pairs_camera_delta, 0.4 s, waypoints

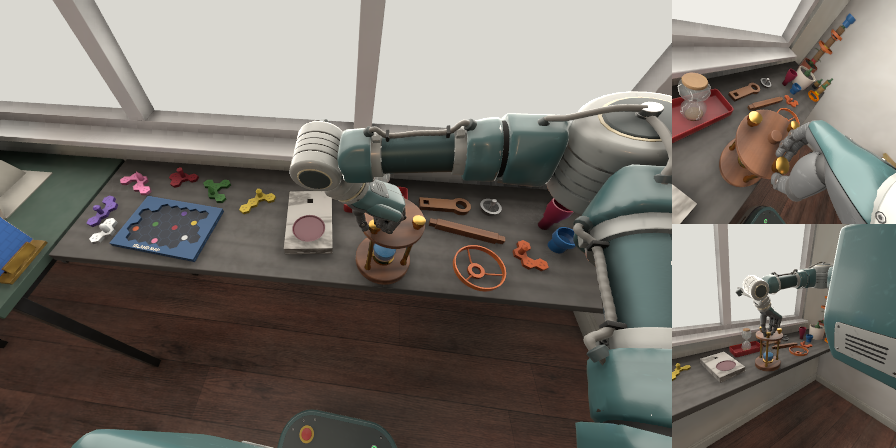R 77 0 565, 0 59 81, 99 -13 10, 22, tips 14 28 125, 24 64 125, 6 65 126, -10 43 56, -22 42 51. Base. Camera 649, 0 -60 -80

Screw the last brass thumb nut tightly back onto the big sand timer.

position x=+2 y=-1 z=+0 rotation rx=-0.1 ry=-24.1 rz=-32.7 grip=+7 thumb thumb_x=+0 thumb_y=-4 thumb_z=+0 index index_x=+0 index_y=+2 index_z=+0 middle middle_x=+0 middle_y=+4 middle_z=+0 ring ring_x=+0 ring_y=+0 ring_z=+0 little little_x=+0 little_y=+0 little_z=+0 | base forward=+0 left=+0 turn_left=+0.0
